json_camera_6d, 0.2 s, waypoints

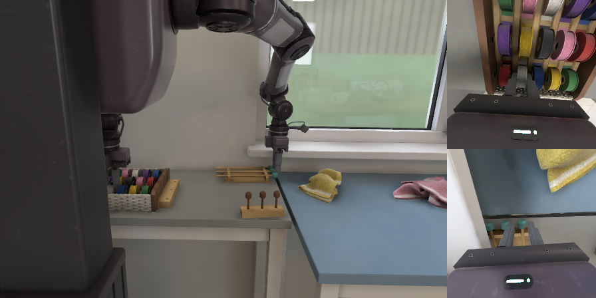R 190 66 1108, -2 96 27, 4 27 -96, 30. L -329 116 913, -1 96 27, 100 1 -1, 17. Camera 411, 1 -96 -27
{"right": {"position": [0.190, 0.066, 1.108], "rotation": [0.999, 0.004, 0.044, 0.041, 0.266, -0.963], "gripper": 0.030}, "left": {"position": [-0.329, 0.116, 0.913], "rotation": [0.010, -0.267, 0.964, 1.000, 0.015, -0.006], "gripper": 0.017}}

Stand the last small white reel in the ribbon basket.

{"right": {"position": [0.190, 0.066, 1.108], "rotation": [0.999, 0.003, 0.044, 0.042, 0.267, -0.963], "gripper": 0.030}, "left": {"position": [-0.329, 0.116, 0.913], "rotation": [0.010, -0.267, 0.964, 1.000, 0.011, -0.008], "gripper": 0.024}}
